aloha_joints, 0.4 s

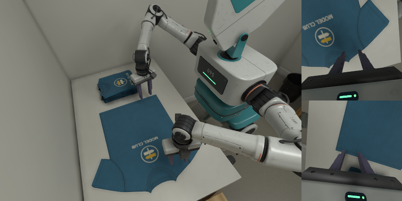R joints 130 37 -125 109 -62 74 -42, 424 -178 58, 0 0 -100, 99 17 0, 51. L joints 128 47 -124 107 -67 79 -51, 437 241 60, 0 0 -100, -98 19 0, 51. Torso joints 192. Base. Camera 610 458 747, -21 -63 -75, -92 38 -6
[2.234, 0.824, -2.159, 1.867, -1.171, 1.386, -0.891, 0.40, 2.266, 0.643, -2.185, 1.894, -1.085, 1.286, -0.734, 0.40, 0.192, 0.000, 0.000, 0.000]

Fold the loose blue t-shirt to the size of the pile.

[2.219, 0.861, -2.191, 1.903, -1.213, 1.352, -0.740, 0.40, 2.241, 0.633, -2.210, 1.902, -1.116, 1.243, -0.566, 0.40, 0.192, 0.000, 0.000, 0.000]
